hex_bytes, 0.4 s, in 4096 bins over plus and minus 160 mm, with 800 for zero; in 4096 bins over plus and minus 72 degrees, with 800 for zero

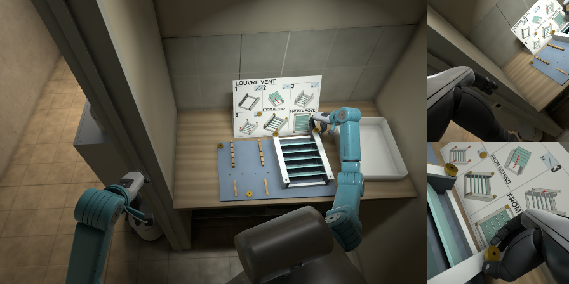R 450 1119 840, 1 100 0, -55 1 84, 28, tips 15 25 124, 21 68 126, 4 68 125. L -217 707 311, 0 100 0, -3 0 -100, 96, tips 15 12 123, 21 -106 124, 4 -106 125. Base. Camera 1216, -3 82 57, 100 4 0

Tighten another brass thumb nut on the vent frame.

8047FF800805808591C6C7FB81C8007F17FF8018007F5800800800800800800800000800800800800800800800800800800800800
